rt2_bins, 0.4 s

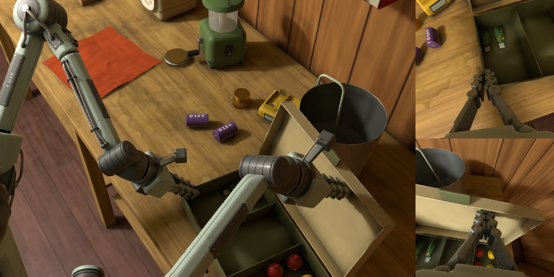R 773 78 209, 71 23 -67, 31 -95 0, 0. L 495 220 45, 56 19 -81, 32 -95 0, 2. Camera 466 -399 949, 7 65 -76, 99 -12 0

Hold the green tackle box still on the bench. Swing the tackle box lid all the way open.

0 95 115 143 128 128 128 254 128 128 128 127 128 127 210
